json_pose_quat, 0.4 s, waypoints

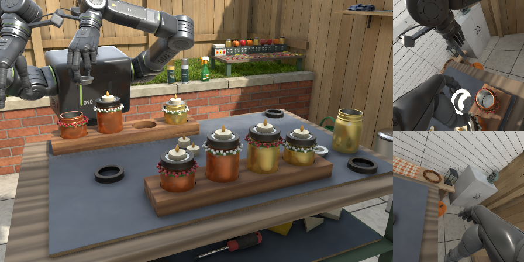R 480 -338 1077, 1 0 -100, 69 -73 1, 93, tips 15 -7 124, 21 101 126, 4 101 125, -12 101 122, -27 97 106. L 382 -140 1084, 2 0 -100, -75 66 -1, 59, tips 15 -10 124, 24 -84 126, 6 -84 125, -10 -41 61, -22 -40 55. Base. Camera 1361 -455 1290, -75 56 -36, 60 80 0
{"right": {"position": [0.480, -0.338, 1.077], "rotation": [0.005, 0.929, 0.369, 0.006], "gripper": 0.093, "thumb": [0.015, -0.007, 0.124], "index": [0.021, 0.101, 0.126], "middle": [0.004, 0.101, 0.125], "ring": [-0.012, 0.101, 0.122], "little": [-0.027, 0.097, 0.106]}, "left": {"position": [0.382, -0.140, 1.084], "rotation": [0.006, -0.412, 0.911, -0.004], "gripper": 0.059, "thumb": [0.015, -0.010, 0.124], "index": [0.024, -0.084, 0.126], "middle": [0.006, -0.084, 0.125], "ring": [-0.010, -0.041, 0.061], "little": [-0.022, -0.040, 0.055]}, "base": [0.000, 0.000, 0.000]}

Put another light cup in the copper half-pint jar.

{"right": {"position": [0.480, -0.337, 1.077], "index": [0.021, 0.102, 0.125], "ring": [-0.012, 0.102, 0.122], "little": [-0.028, 0.101, 0.104]}, "left": {"position": [0.365, -0.181, 1.031], "rotation": [0.005, -0.393, 0.920, -0.007], "gripper": 0.044, "thumb": [0.015, -0.015, 0.124], "index": [0.024, -0.082, 0.125], "middle": [0.006, -0.081, 0.125], "little": [-0.021, -0.040, 0.056]}}
